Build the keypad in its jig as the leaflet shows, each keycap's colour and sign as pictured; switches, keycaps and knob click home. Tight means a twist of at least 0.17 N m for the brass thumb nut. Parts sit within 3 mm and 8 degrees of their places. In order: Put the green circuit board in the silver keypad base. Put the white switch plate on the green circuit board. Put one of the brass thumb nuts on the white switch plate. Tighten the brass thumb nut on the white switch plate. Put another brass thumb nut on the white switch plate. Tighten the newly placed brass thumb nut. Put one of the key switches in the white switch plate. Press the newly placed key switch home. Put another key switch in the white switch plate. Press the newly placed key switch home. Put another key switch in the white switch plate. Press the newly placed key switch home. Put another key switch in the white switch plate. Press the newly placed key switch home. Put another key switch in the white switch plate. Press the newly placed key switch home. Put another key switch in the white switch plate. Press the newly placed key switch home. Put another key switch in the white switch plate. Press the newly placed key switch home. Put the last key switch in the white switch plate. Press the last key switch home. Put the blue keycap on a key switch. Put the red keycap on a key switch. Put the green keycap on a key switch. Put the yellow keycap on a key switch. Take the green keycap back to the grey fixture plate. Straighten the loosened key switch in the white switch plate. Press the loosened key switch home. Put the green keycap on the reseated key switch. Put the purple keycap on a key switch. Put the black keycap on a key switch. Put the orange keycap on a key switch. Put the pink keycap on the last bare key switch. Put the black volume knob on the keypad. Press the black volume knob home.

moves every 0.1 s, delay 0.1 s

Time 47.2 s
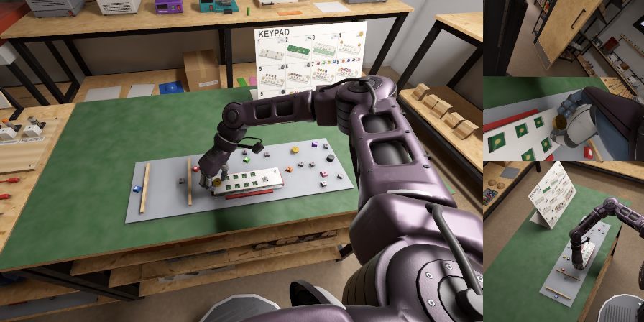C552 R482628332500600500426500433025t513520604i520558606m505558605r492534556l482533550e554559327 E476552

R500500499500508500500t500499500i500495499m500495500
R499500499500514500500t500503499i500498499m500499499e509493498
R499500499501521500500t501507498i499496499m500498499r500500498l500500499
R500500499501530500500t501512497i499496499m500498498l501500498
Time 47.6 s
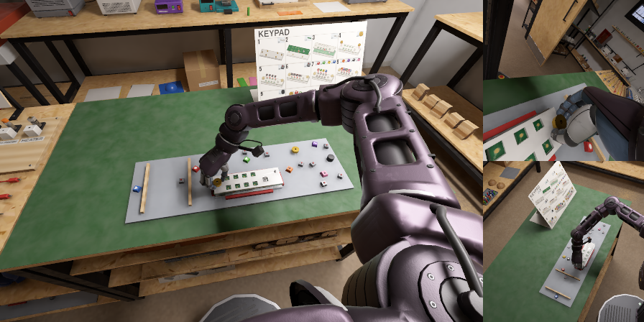C552 R482628332500600500417500444020t512521604i520554605m505554605r492534556l482533550e555557327 E476552

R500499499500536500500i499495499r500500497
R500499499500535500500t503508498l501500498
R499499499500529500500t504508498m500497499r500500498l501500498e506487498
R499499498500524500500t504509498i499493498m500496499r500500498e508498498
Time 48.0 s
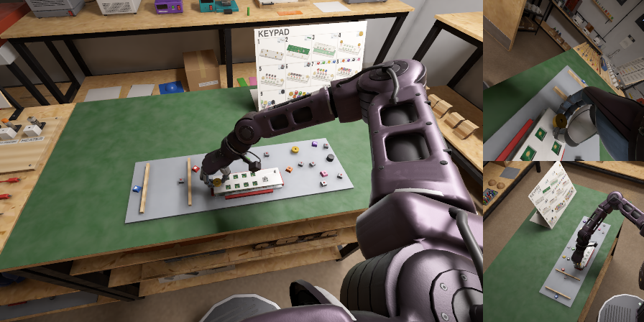C552 R482628333500600500401500484018t511524604i520554605m505554604r492534553l483533548e560551325 E476552

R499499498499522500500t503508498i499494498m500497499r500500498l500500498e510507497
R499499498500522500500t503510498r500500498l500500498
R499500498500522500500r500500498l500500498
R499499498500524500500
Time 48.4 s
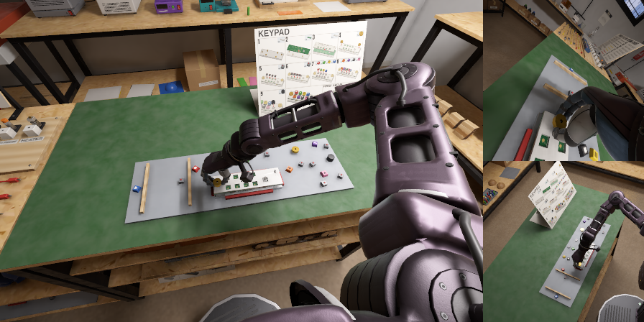C552 R482627332500600500401500514018t511523604i520553605m505553604r492534550l483533545e563552324 E476552

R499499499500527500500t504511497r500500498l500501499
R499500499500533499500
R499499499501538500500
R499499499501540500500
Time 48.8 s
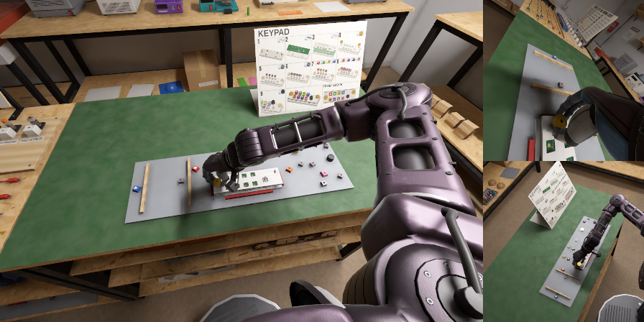C552 R482628332500600499414501551017t511523604i520554605m505553604r492534549l482533544e566559323 E476552

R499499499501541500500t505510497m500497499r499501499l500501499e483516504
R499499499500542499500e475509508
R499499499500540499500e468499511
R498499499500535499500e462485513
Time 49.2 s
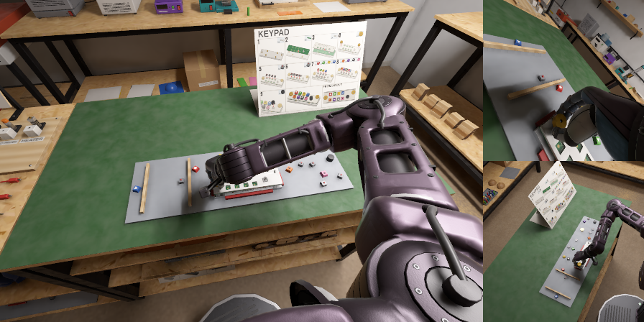C552 R482628333499600499453501588018t512523604i520554605m505553604r491534548l482534543e560566324 E476552

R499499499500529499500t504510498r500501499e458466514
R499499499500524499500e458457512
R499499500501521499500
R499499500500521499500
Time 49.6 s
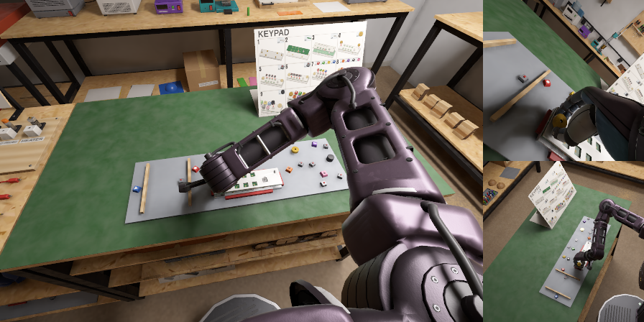C552 R482628332499600499488501599018t512523604i520554605m505553604r491535547l482535543e545556329 E476552

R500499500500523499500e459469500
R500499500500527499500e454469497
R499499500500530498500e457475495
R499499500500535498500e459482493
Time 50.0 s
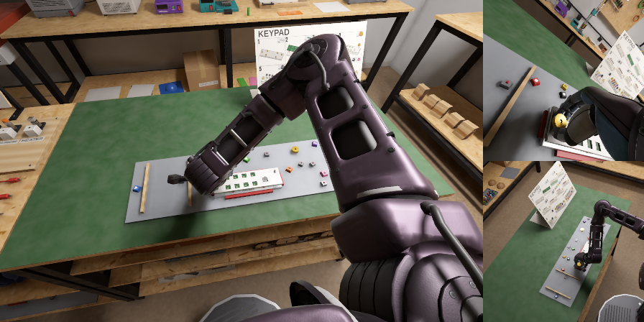C552 R483628333498600499520501598018t512523604i520554605m505553604r491535547l482535543e531544329 E476552

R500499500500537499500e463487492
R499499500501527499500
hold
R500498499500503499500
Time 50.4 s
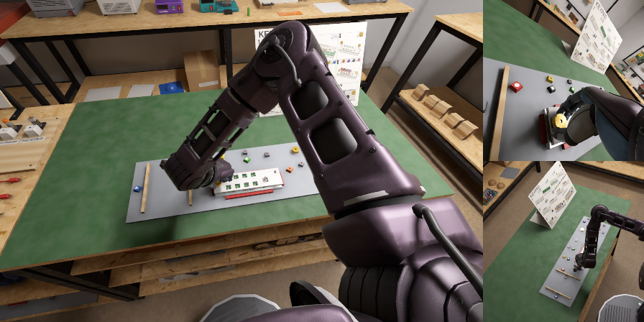C552 R483628333499600500557500582018t512523604i520554605m505553604r491535547l482535543e518539327 E476552

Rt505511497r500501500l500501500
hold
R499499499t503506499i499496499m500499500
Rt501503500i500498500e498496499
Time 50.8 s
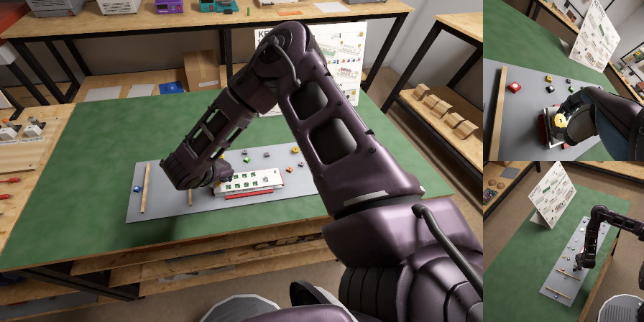C552 R483628333499600500557500582018t514523604i520554605m505553604r492536547l482535543e518539327 E476552

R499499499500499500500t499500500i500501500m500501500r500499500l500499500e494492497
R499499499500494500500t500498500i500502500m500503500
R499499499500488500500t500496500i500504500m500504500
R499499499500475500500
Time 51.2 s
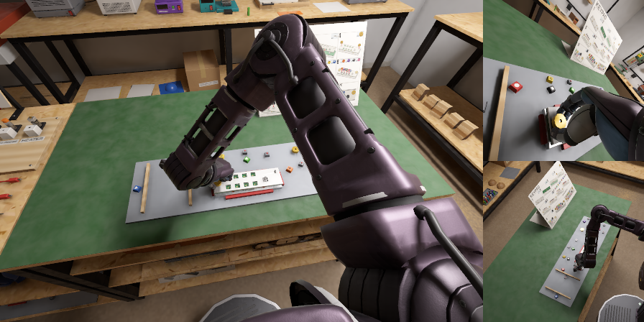C552 R483628333499600500553501585022t513521605i520556605m505555604r492535547l481535543e516537326 E476552

R500500499500460500500m500502500
R500500499500449500500i500501500m500502500r500500501l501499502e534497505
R500500498500446500500i500501500m500502501r500499505l501499504e555511508
R500499498500449500500i500501500m500502501l500500503e566520507
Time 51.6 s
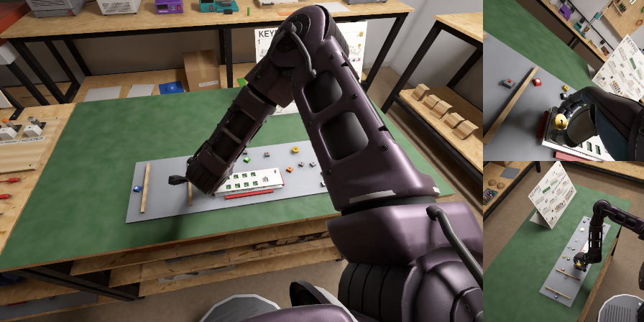C552 R483628333500600499501501600027t513519605i520559605m505558604r492535548l482534544e523535327 E476552

R500499499500455500500t499500500l500499502e562522502
R499500499500460501500m500501500r500500502l500500501e552520497
R498500499500460501500r500500502l500500501e547517494
R499500499500460501500l500500501e542515492
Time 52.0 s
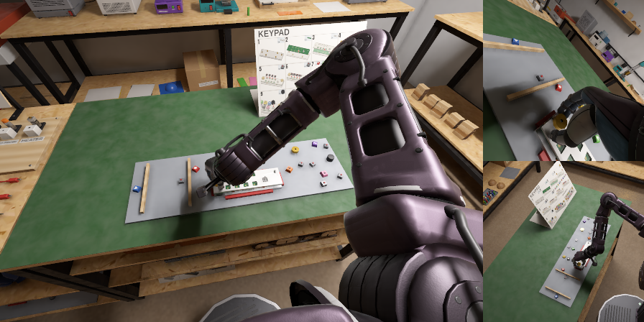C552 R482628332500600499444501583029t513518605i520560606m505560605r492534552l482533547e546542328 E476552

R500499500500459500500r500500502l500500501e535510492
R500500499500460500500r500500502l500500501e523503494
R500499499500462501500l501500501e507491497
R499500499499468501500l501499502e494482500
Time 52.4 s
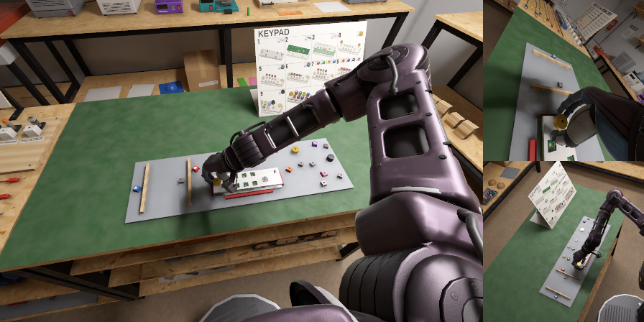C552 R482628332501600500409501541029t512519605i520560606m505560605r492534555l482533548e558546326 E476552

R499499500499473501500l500500501e481474502
R499499500500480500500l500500501e479475502
R499499501501485500500e487485501
R499500500501487500500e498503501
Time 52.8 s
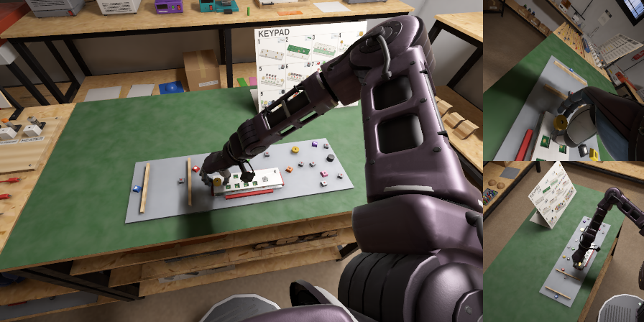C552 R482627332500600499400500509029t512519605i520560606m505560605r492534555l482533549e553537326 E476552

R499500499500486500500
R500500498500484500500
R501500498500483500500
R500499498500482500500
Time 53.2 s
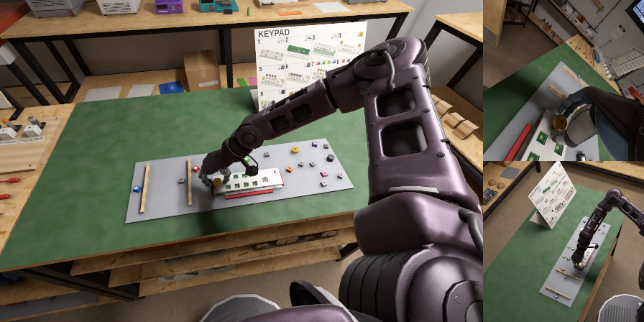C552 R482628333500600500401500489029t512519605i520560606m505560605r492534555l482533550e556544326 E476552

R499499498500477500500
R499499498500471500500
R499500499500464500500e488518503
R499500499500462501500
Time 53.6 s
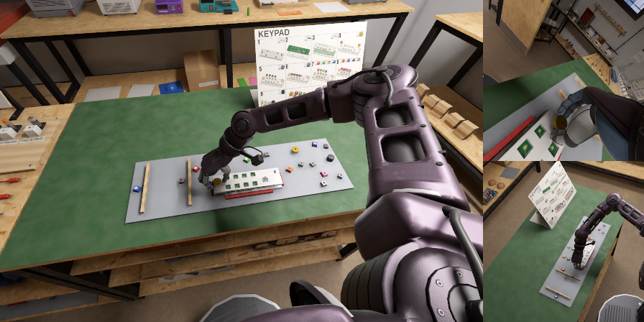C552 R482627332501600500410500457029t512519605i520560606m505560605r492534555l482533550e558553326 E476552

R499500499500473501500
R499500498500487500500
hold
hold
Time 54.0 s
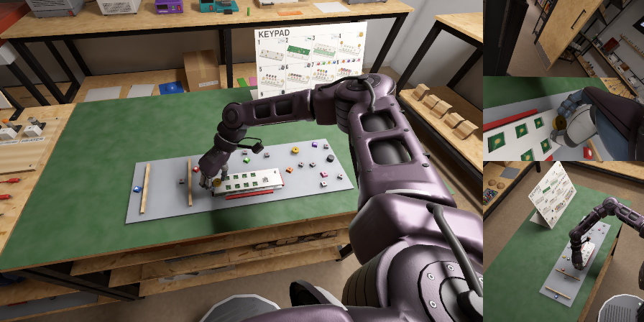C552 R482628332500600499427500432029t512519605i520560606m505560605r492534555l482533550e553558327 E476552

hold
R500500500500501500500t500506500i500494500m500495500
R499500500500503500500
R499500500501505500500t500506500i500494500
R499499499501507500500t500500499i500496500m500495500
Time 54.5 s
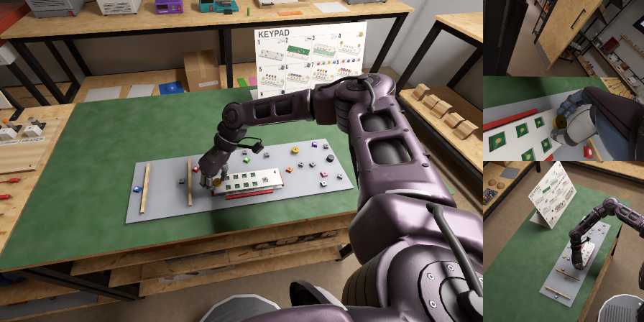C552 R482628333500600499426500433023t513521605i520556606m505556605r492534555l482533550e553558327 E476552

R499500499500513500500t500506498i500498499m500499499e509494498
R499500499500520500500t501510497i499496498m500498498r500500498l500500498
R499499500500529500500t501514496i499496498m500497498
R499499500500535500500t502509498i499497499m500498499r500500497l501500498
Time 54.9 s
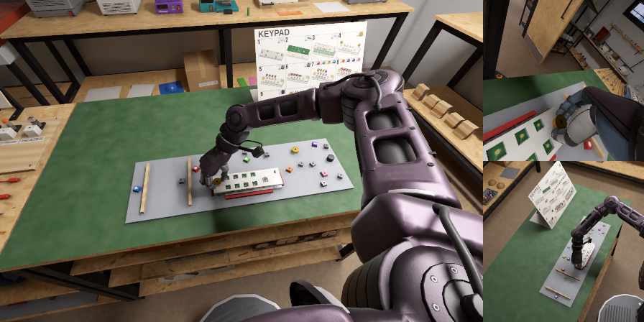C552 R482628333500600500416500446019t512522604i520553605m505554604r492534555l482533549e556555327 E476552

R499499499500532500500l501501498
R499499499500527500500t502509498i499496499m500497499r500500498e506484498
R499499499500522500500t501510498i499495499m500496499r500500498l500500498e502489499
R499499499500520500500t501508498i499496499m500497499r500500498l500500498e505494498
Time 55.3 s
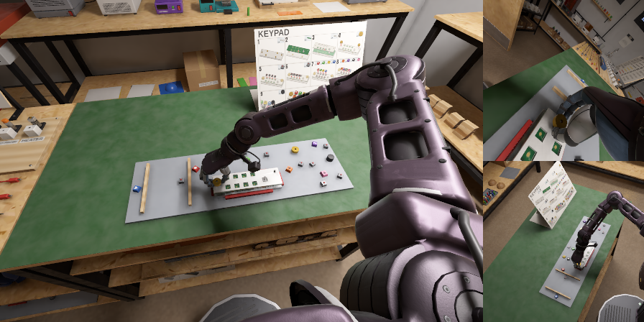C552 R482628333500600500401500485018t512523604i520553605m505555604r492534552l483534547e559549326 E476552

R499499499500518500500r500500498e506500498
R499499499500517500500r500500498l500500498
R499499500500517500500r500501498l500501498
R499500500500518500500
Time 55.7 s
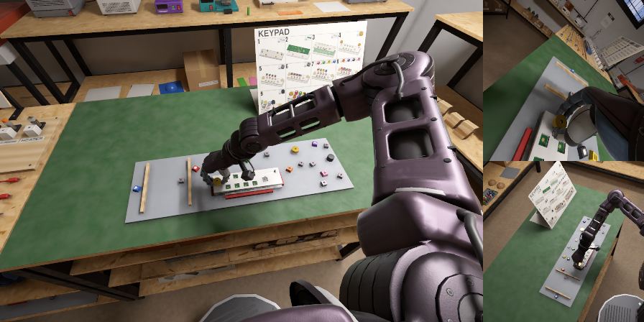C552 R482628333500600499400500510018t512523604i520553605m505555604r492534550l482534545e561549325 E476552

R499499500500521500500
R499499500500525500500
R499500500501531499500r499501499
R499499500501536500500
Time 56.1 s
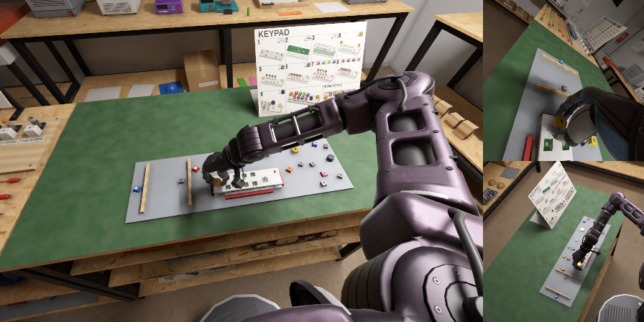C552 R482628333500600499407501537018t512523604i520553605m505554604r492535548l482535543e565556323 E476552

R499499500501539500500e492517502
R499499500500541500500t502510498r500501499e482513505
R499499500500541500500t502511498i499495499m500496499e475510507
R500499500500540500500e469502509
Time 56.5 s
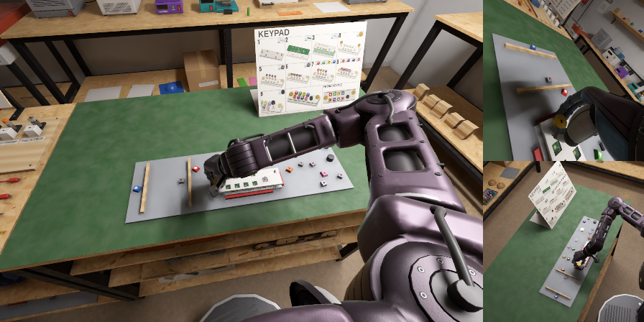C552 R482628333500600499437501578018t512523604i520553605m505554604r491536548l482535543e561563324 E476552

R499499499501535500500t502512497i499494499m500495499e465487512
R499500499500528499500t502512497i499494498e460468513
R500500500500522499500e459461510
R500499500500520499500
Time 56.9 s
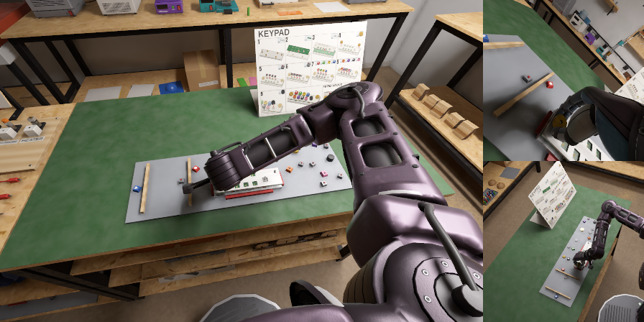C552 R482628333499600499479500598018t512523604i520553605m506554605r491536547l482535543e548560328 E476552

R500499500500521499500
R501499500500522499500e461469500
R501499500500525499500e457468497
R500499500500529499500e460475495
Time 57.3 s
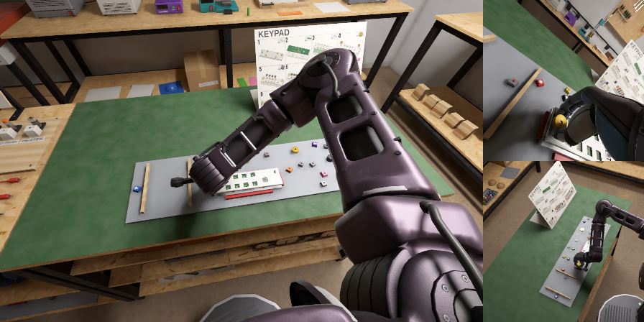C552 R482628333499600500507500600018t512523605i520552605m506554605r491536547l482535543e534548329 E476552

R500499500499535499500e461481493
R501499499499537499500e465486492
R500499499500526499500t504513497m499495498
R500499499500512499500
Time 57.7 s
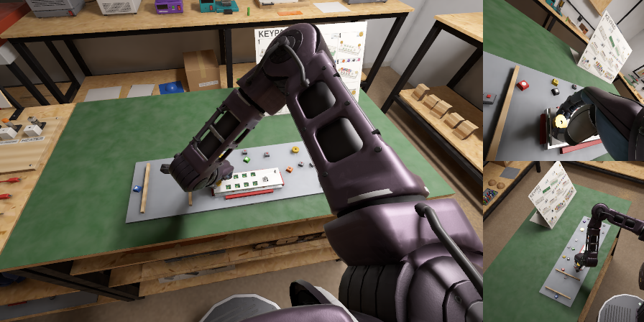C552 R482628333499600500548501588018t512523605i520552605m506554605r491536547l482535543e520540327 E476552

Rt504511497i500496499m499496498
Rt504509498i500497499
Rt503510497i500496499
Rt501505499i499498499m500498499e498496499
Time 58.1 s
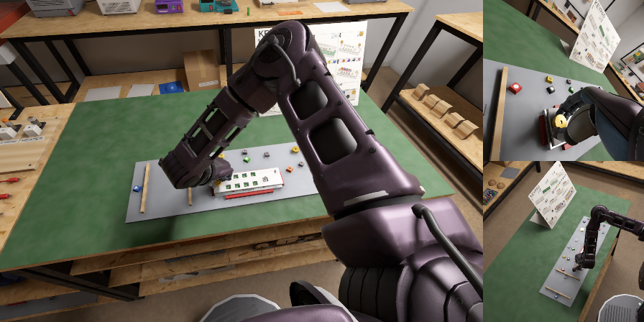C552 R482627333500600500557500582018t512523605i520552605m505554605r491536547l482535543e517539327 E476552

R500499499500499500500t499500500i499500500m500500501
R500499499500495500500t500498500i499502500m500502500e497492498
R500499499500490500500t500496500i500504500m500504500
R500499499500477500500t500496500i500507500m500506500r500500501l500500501
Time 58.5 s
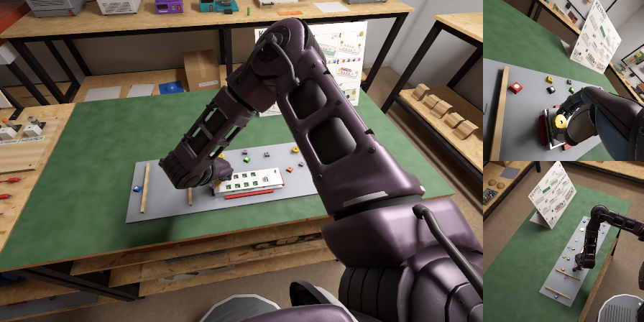C552 R483628333500600500555500583020t512521605i520553605m505555605r491536547l482535543e517538326 E476552

R500500499500461500500t500497500m500504500r500500503l501498502e518490502
R500500499500450500500t500499500r500499504l500498504e533495505
R499500498500445500500i500501500r500497504l500499503e553509508
R499500498500447501500r500498505l500500502e566521507
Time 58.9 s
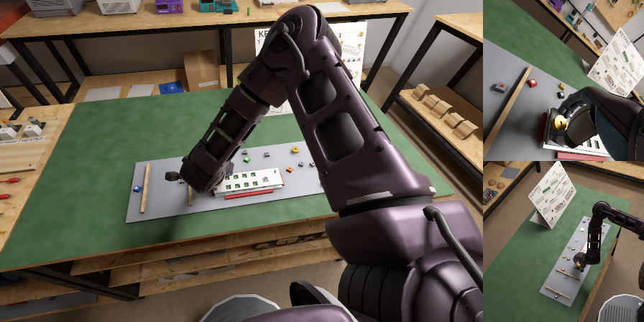C552 R483628333500600499512501599030t512518605i520560605m505560605r492536550l482533545e523535327 E476552

R500499498500452501500m501501500l500500501e567526502
R500499499500456501500l500500501e562524497
R499499499500458500500r500500502l500500501e552523493
R499499500500458500500r500500501l501500501e544518491
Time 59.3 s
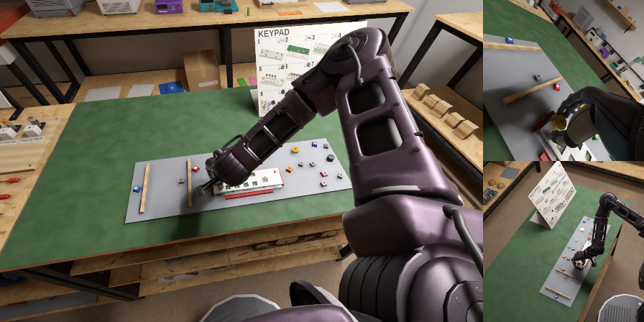C552 R482628333500600499448501585030t512518605i520560605m505560605r492534554l482533547e546543328 E476552

R499500499500457501500l501500501e532509492
R500499500500459501500l500500501e520501494
R500500499499463501500l500500502e504490498
R499500499499469501500e491482501
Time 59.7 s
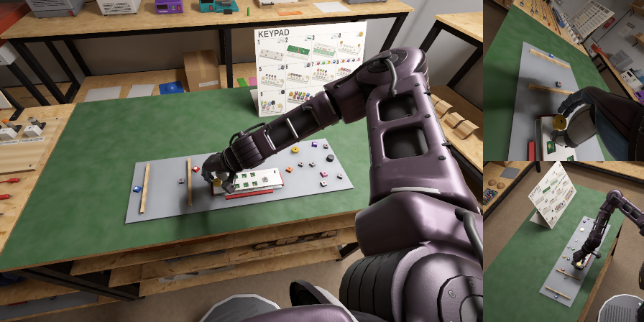C552 R482628333501600500410501544030t512518605i520560605m506561605r492534555l482533548e559547326 E476552

R498499498499475501500t500501500e477471503
R499499500501480500500e475475503
R499499502501485500500e489489501
R499499501501488500500
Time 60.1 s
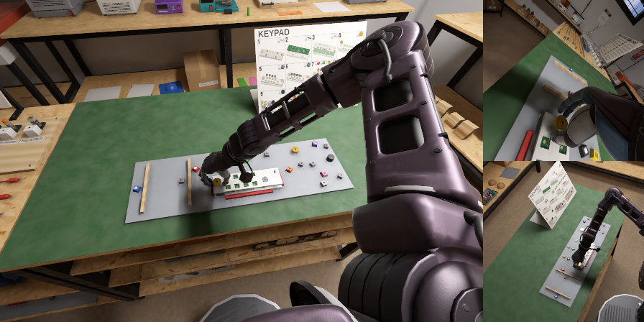C552 R482628332500600499400500509029t512518605i520560605m506560605r492534555l482533550e553538326 E476552

R500500498500487500500
R500499498500485500500
R500499498500482500500
R499499498500479500500
